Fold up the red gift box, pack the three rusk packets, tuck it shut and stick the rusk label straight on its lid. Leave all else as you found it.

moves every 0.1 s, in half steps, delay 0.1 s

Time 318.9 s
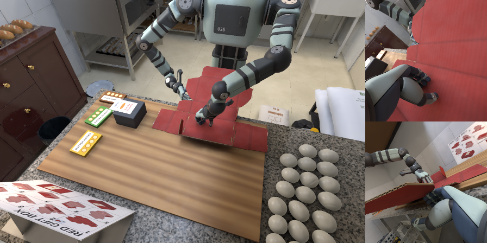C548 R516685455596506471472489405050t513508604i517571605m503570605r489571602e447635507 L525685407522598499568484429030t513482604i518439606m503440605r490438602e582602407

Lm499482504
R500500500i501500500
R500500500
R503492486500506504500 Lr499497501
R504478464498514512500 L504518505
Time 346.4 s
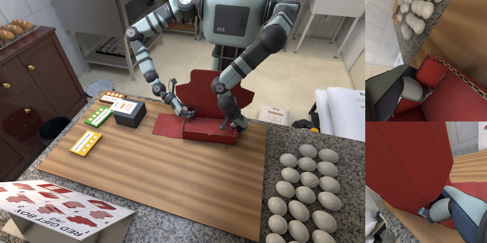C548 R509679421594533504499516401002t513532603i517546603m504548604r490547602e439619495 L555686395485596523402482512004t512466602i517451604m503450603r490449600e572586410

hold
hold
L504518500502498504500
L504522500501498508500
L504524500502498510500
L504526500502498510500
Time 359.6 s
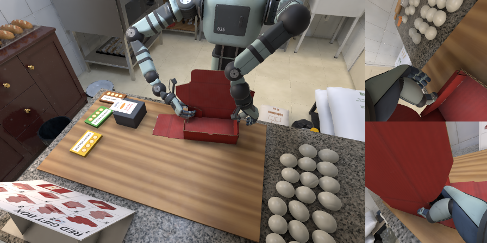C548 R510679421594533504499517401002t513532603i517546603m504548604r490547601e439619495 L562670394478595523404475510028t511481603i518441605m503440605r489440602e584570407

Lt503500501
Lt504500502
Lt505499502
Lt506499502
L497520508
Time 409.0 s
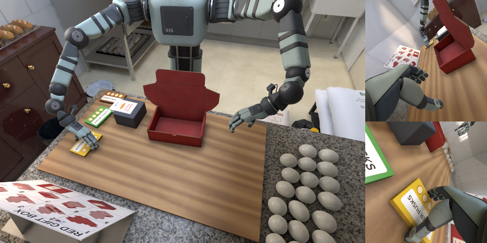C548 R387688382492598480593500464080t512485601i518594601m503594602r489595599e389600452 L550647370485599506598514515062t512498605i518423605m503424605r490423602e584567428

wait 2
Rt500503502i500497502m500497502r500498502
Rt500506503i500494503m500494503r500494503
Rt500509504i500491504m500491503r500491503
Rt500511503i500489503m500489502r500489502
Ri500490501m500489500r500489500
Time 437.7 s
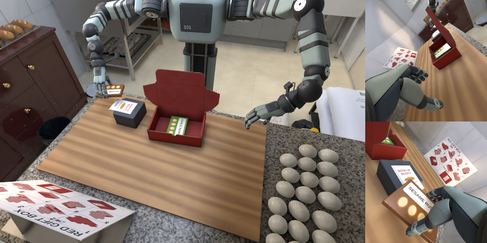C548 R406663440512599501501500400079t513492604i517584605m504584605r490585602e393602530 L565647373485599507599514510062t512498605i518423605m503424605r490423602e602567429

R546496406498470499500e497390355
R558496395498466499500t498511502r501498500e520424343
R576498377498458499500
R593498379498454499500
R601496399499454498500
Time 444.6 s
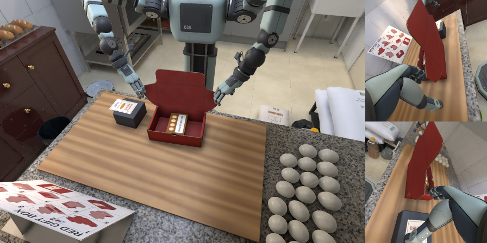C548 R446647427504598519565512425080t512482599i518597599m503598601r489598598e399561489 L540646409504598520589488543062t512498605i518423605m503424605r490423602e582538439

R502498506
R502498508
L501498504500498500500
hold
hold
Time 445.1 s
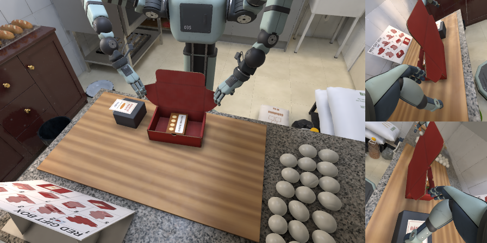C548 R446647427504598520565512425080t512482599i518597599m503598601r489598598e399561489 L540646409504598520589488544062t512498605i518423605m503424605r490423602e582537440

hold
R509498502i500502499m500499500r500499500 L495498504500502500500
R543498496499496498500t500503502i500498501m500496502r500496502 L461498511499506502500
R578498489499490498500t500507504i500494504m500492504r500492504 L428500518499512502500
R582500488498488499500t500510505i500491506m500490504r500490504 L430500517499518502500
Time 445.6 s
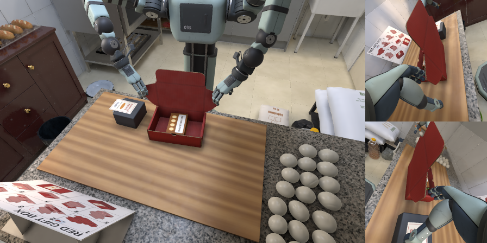C548 R449646427504598519566512426080t512482599i518597599m503597601r489596598e400560487 L536646410504598519590488542062t512498605i518423605m503424605r490423602e580537439

R566500490497484497500t500510504i500490505m500489503r500489502 L446498513499526504500
R546496495498468492500t500509503i500489503m500489501r500490501 L463496510500540508500
R531494498497452490500t500509501i500489501m500494500r500494500 L479494508503552512500
R517494495497444488500i500492500m500495500r500494500 L489492499503556512500
R510494491497442488500m500495500r500495500 L491494490503558512500
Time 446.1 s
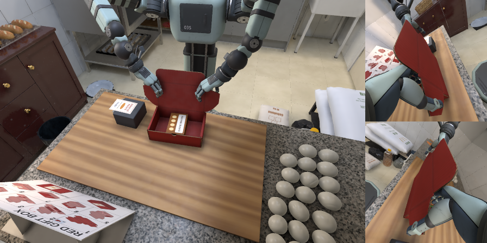C548 R465646424504598519583507445073t512495605i518581607m503582605r490582602e407558475 L523646413504598518599494512062t512498605i518423605m503424605r490423602e573540435

R504492486497442490500t500504500i500501499 L490494486503558512500
R505492482499442490500t500502500m500499500 L486492487503558512500
R513492480499442488500t499508501i501498500m500499500 L481492491501556512500t497499500
R520492482497444488500t498512501i501495500m500498500 L475494492501552510500
R529494486498454492500t498514500i501494500m500497500r500495500 L468494497502542508500t496499500
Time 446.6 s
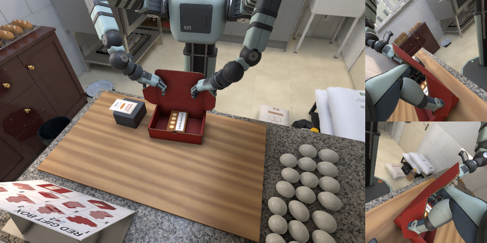C548 R467645419504598519600497496065t515500604i517577606m504578605r490577602e416559463 L519644409504598518592504460061t515499605i517426606m503424605r490423602e569549428

R536494488498466494500t498511500 L461494503502530506500t495499500i502497499
R539496491499482496500m500497500r500494500 L461496509i502496499
R538498494t497494499i500505500m500501500r500503500 L466498512500500500500
R529498498t497492499i500506500m500502500r500505500 L478500510499494498500t496497500i501496500
Rt497492499
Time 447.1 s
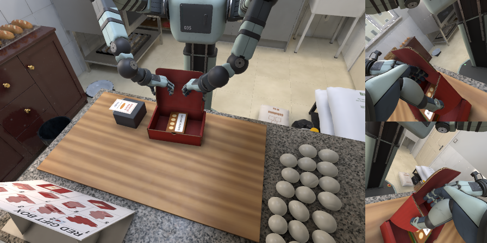C548 R475644416504598518597492522053t515507605i518571606m504574605r490572602e426560455 L510643409504598519580508441064t513500605i518424605m503424605r490423602e562555425

Rt497496499
Rt497499500 Lt497498500i500499500
Rt497501500 Lt500495500i499503500m500501500r500503500
Lt501490501i499506501m500503500r500506500
R504500499t498504501 L500500500t501485500i499509500m500504499
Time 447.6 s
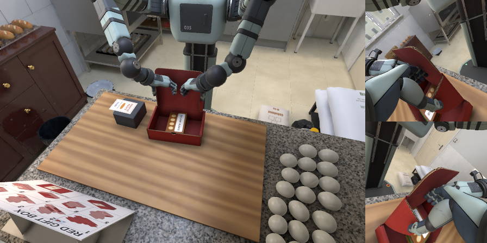C548 R477644415504598518597492522067t512497604i518577606m504577605r490577602e427560454 L509644410504598518581507442063t512499605i518423605m503424605r490424602e562555426

R506500498501502502500t498505501 L499500498500498500500t501500500i500499500m500499500r500498500
Lt500503499
R502500501t499506500 Lt499507499
Rt499506500 L501498502
hold
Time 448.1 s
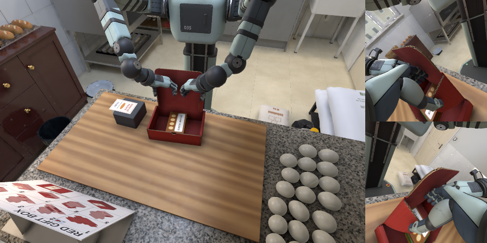C548 R477644415503598518597493521065t512499604i518577606m504577605r490577602e427560454 L509644409504598519582508443062t514499604i517424606m503424605r490424602e562555425

Rt500505500
Rt500505500
L501498504t498498500
hold
R501498504 Lt498497501
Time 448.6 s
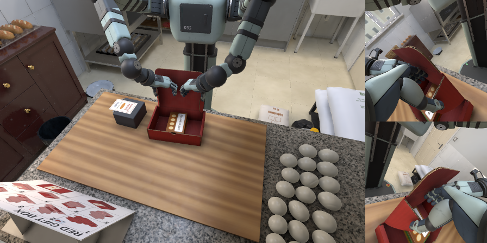C548 R477644415503598518597493521061t512502604i518577606m504577605r490577602e427560454 L509644409504598519582508443064t513501604i518424605m503424605r490423602e562555425

Rt500503501 Lt498496501
hold
Lt498495500
hold
R498484499503504497500t501500500i500499500m500497500r500497500 L502482499503496503500t500501500i500502500m500503500r500502500
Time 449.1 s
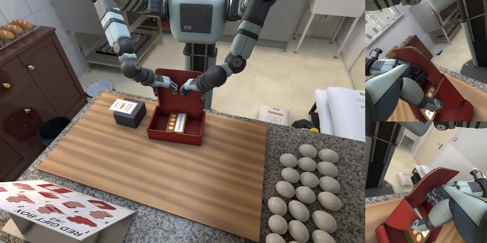C548 R477644415503598518597493521061t512503605i518577606m504577605r490577602e427560454 L509644409504598519582507443062t512499605i518424605m503424605r490423602e562555425

R487444491509516489500t501498500i500496500m500495500r500495500 L507444490514484506500i500504500m500505500r500504500
R476422490517530481500m500495500r500495500 L517424481524472510500i500504500r500504500
R466440499524540475500i500496500m500495500r500495500 L533440483533460514500i500504500m500505500r500504500
R455468509531546471500t500499500i500496500 L551470488540452516500t500497500i500501500m500501500r500503500
R436486518536552467500t500503500i500499500m500499500 L568488491544448517500t501482500i500508500m500504499
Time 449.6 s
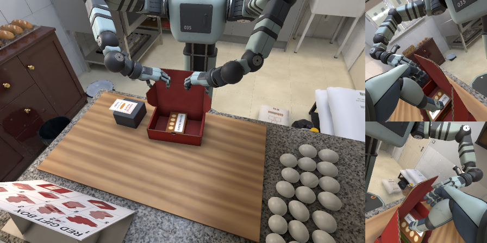C548 R472631414524592529597476495058t513501605i518572606m504571605r490571602e417563460 L513630406489592537592524468059t512501605i517428605m503429605r490428602e577556425

R426494525536556465500t500499500 L578494495547444518500t500499500i500502500m500501500
R429496528535558463500t500502500i500499500m499500500 L575498502547444520500t500499500
R435500527535556463500t500503500m500499500 L568502506547444520500t500501500
R444510524538556465500 L558510507547444520500t500490499i500505499m500503499
R456520521538558465500t500503500 L551520504547442520500t502473496i500515498m500508499
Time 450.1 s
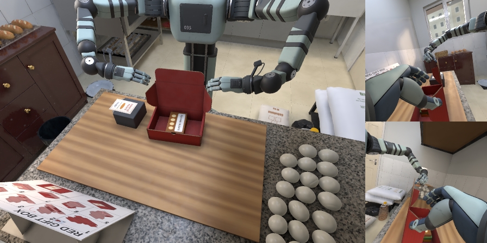C548 R455629420569565532567459438054t513503605i518570606m503570605r490570602e396582483 L531629405449565556586541531051t513494605i517431605m503430605r490429602e608570432

R464528520535558463500t500503500 L543530505547442520500t500502500i500499500m500499500
R472534520535556463500t500503500 L533536507547444520500t500506500
R484538517537556463500t500504500 L522540511547444518500t499510501i500493501m500498501r500504500
R496544514537558463500t500501500i500499500 L510544512549444518500t500505500i500496500m500498500r500501500
R505554511537558463500t500505500i500496500m500498500 L499552513547444520500
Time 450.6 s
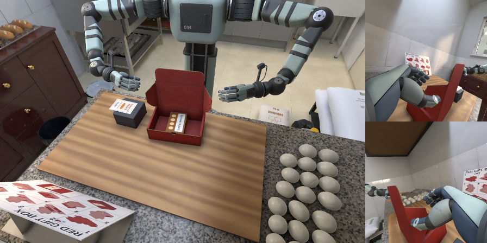C548 R448637424595530503511474404049t513508605i518570606m504569605r490570602e390595505 L539637406413530539547526584045t513489605i518432605m503432605r490431602e626585445

R508550508531548469500t500501500i500499500m500501500 L495550512540452516500
R505528505516526483500t500503500i500499500m500499500 L498528507523472508500t500501500
Rt500499500i500502500m500501500
hold
hold
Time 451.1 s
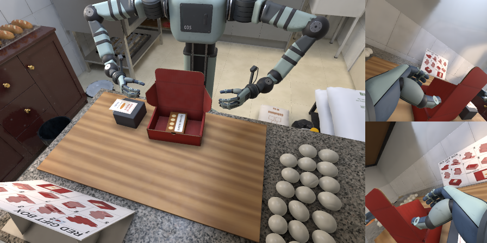C548 R449645424597514479480493402047t513509605i518569606m504569605r490570602e390599509 L538644407403514518519507598048t513491605i518430605m503430605r490431602e628594447

L501500502
hold
R500500500
R499500498 L501498502
hold
R502498501
hold
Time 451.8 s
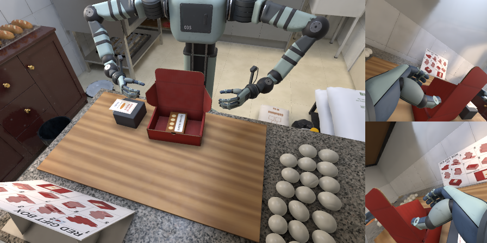C548 R449645424597514480480492402047t513509605i518569606m504569605r490570602e390599508 L538644407403514518520507598048t513491605i518430605m503430605r490431602e628594447

L499498502
R519498501 L484498511498500501500
R541498497498500501500 L464498520
R550500494496498501500 L454500521498500501500
R552500494494498502500 L450500516496500501500
R554502493490500501500 L447500511492500502500
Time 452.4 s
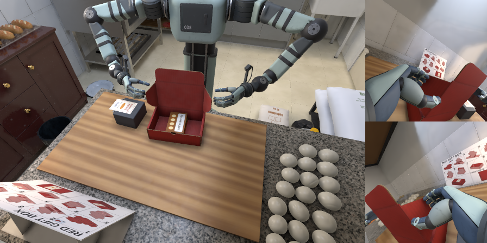C548 R458645423597514480481490402048t513509605i518569606m504569605r490570602e391601503 L530644410403514518519509598048t513491605i518430605m503430605r490431602e624596442

R555502495486498502500e511530466 L447500511488500501500
R547502497487498504500 L448502515486502502500
R537502500488498503500 L451502518484504502500
R523500502 L466502514
R511500503 L485500506496500501500
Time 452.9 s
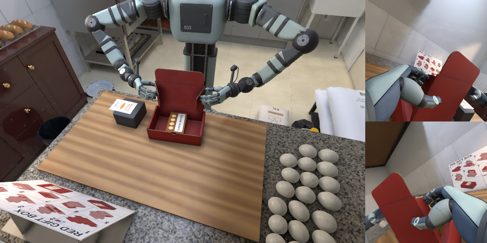C548 R469646421597514480483480404048t513509605i517570606m504569605r490570602e393606497 L518645413403514518520519596048t513491605i517430605m503430605r490431602e616601435

hold
Ri500499499
Ri500500499m500499500r500499500 Lt500499500m500501500r500501500
R508498500498500501500t500504500m500496500r500495500 L493500504498502501500t500496500m500504500r500505500
R515500500496500501500i500501500m500495500 L486500508496502501500t500495500m500505500
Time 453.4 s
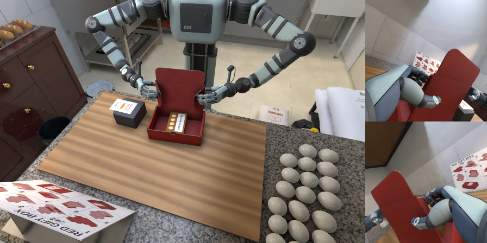C548 R470646421597514480483480404048t513509605i518570605m504569605r490570602e393607496 L516645413402514517520521596048t513491605i517430605m503430605r490431602e614603434

R519500501494498502500m499500500r500495500 L484500509494502500500m500505500r500505500
R517500501494498502500t500504500m500502500r500495500 L486500508t500496500m500499500r500505500
R513500503494500500500t500504499r500495500 L489500505496500501500t500496499i500503500m500501500r500502500
R511500503t500504499r500495500 L491500505496500501500t500493499i500504500m500501500
R509498504498500501500t500504500r500495500 L493498504496500501500i500505500m500503500r500501500
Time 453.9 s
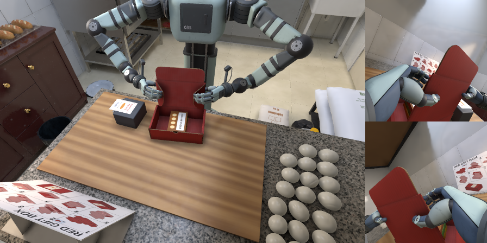C548 R474646421597514480483475405043t513514605i518571605m503568605r490562602e395609494 L512645415403514518521524595041t513486605i517430605m503434605r490438602e611605432

R507498504498498501500t500503500r500495500 L495498505t500494499i500505500m500503500
R505498503498498501500t499503500r499500500 L495498505498500501500t500492499i500506500m500503500r500502500
R505498503t499504500r500501500 L495498505t500491499i500506500m500503500r500502500
R505498505498500501500t500499500i500499501r500504500 L497498505498502501500t500491498i500507499m500503499r500502500
Rt501505499i500494500m500498500r500504500 L499498504t501490498i500508499m500504499r500503500
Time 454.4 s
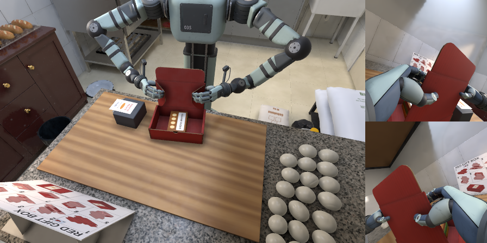C548 R475646421597514480484473405039t513519604i517571605m504569605r489559602e395609493 L511645416403514517521526594032t513481604i517435605m503438605r490439602e610606432

R503498503 L499498504498500501500t501490498i500508498m500504499r500503500
R503498503t500506499r500502500 Lt501490499i500508499m500504500
R503498503498500501500t500506499i500495500m500498500r500499500 L501498504t501490498i500508499m500504500r500503500
R503498503t500506499i500495500m500498500 L501498504498500501500t502490498i500508499m500504500
Rt501507499i500494500m500497500 L501498504t502490497i500509498m500505499r500504500
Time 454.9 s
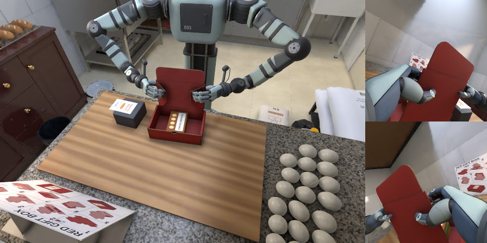C548 R476646422597514480484472405033t513522604i517568605m504567605r489563602e395610493 L511645416403514518521527594017t512473603i517442605m503443604r490443602e610606432

R501498504t501508498i500493499m500497499r500498500 Lt502490497i500509498m500504499
R501498504498500501500t501508498i500492499m500497499 Lt502490497i500509498m500504499r500504500
Rt501509498i500492499m500497499r500498500 L501498504498500501500t501490497i500508498m500504500
Rt500509498i500492499m500497500r500498500 Li500509497r500503500
R501496502t500510497i500493499m500497500r500498499 Lt501488495i499511496m500504499
